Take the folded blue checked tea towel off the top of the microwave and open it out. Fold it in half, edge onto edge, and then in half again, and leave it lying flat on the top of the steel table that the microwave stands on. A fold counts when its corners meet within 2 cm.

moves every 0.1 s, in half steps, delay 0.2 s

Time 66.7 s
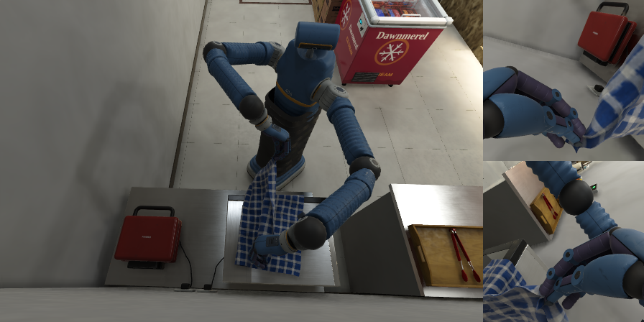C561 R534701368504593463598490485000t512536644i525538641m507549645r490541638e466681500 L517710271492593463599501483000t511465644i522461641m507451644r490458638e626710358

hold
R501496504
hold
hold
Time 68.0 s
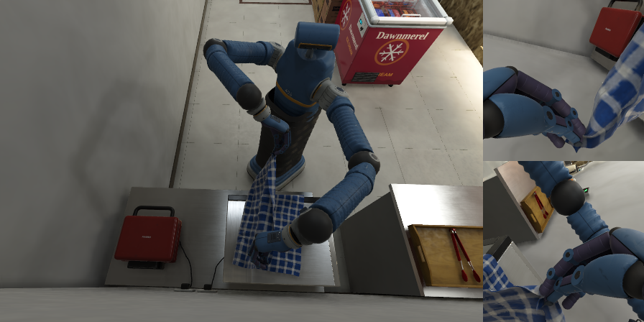C561 R532687367505588453599488488000t512537644i525538641m507549645r490541638e467678502 L517693269491590457599503484000t511465644i522461641m507451644r490458638e622703360

R515412492480496501500e533478488 L525400493486496504500e472456520
R525414493480498501500e540458497 L537402493487496506500e480458519
R529416494478498501500e547444506 L542402496489496506500e483456521
R534416495478498499500e551446505 L546402498489496506500
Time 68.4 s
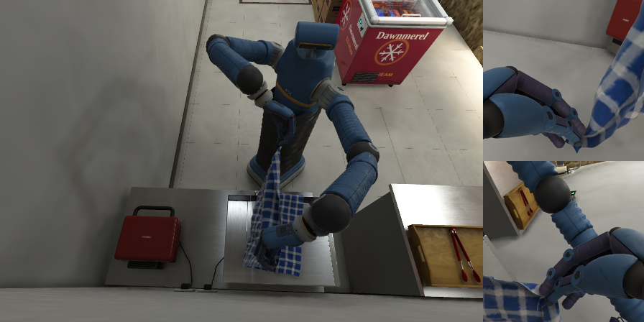C561 R534668364507581441599487493000t512537644i525538641m507549645r490541638e471673502 L521672266489585448599504487000t511465644i522461641m507451644r490458638e618692364

R534416495478498499500e550458497 L548402498486496504500
R536420495480498501500e545474486 L548406496486496504500
R539422493480498501500e543484478 L550410495487496506500
R545422492478498499500e543486478 L558414494487494508500
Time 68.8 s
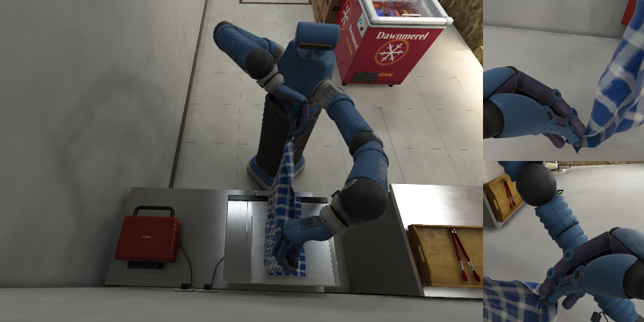C561 R540652361507572431599486496000t512537644i525538641m507549645r490541638e481660505 L529654264488580442599507489000t511465644i522461641m507451644r490458638e616682369

R551426491480500499500e552476485 L566418495485492508500
R557426492480500499500e557474486 L570420497485492508500
R562424496480500499500 L575422500485492508500
R562428496480500499500 L575426500483492508500
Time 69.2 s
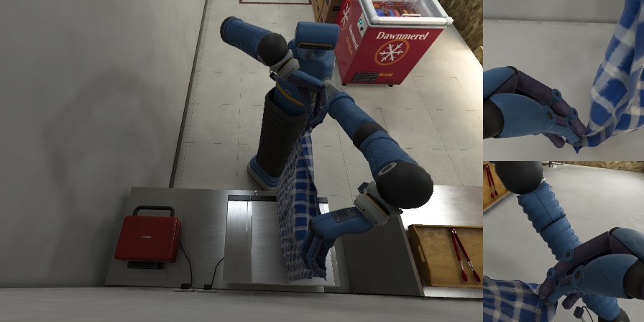C561 R550636358508561422599485499000t513537644i525538641m507549645r490541638e489655504 L541636261486574434599511492000t511465644i522461641m507451644r490458638e618674374

R558430494480502499500e558486480 L572428498483492508500
R554434493480502499500e562482483 L566432499485492508500
R548440498482500500500e558488482 L561438500487492508500
R538452499486500500500 L549450503489494506500
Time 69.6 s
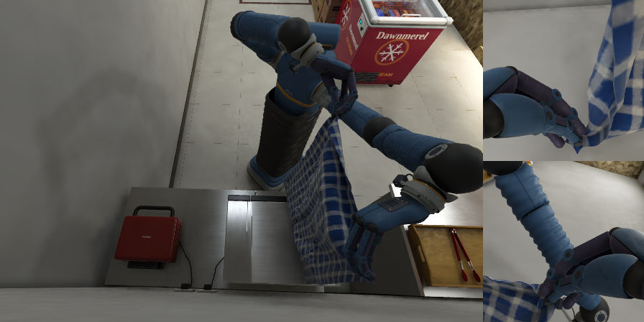C561 R563620355508550414599485501000t513537644i525538641m507549645r490541638e500649503 L557620259486565425598517496000t512465644i522461641m507451644r490458638e625669376

R528462500488500500500 L537462503491496505500
R516480502 L519480504
hold
L499496506
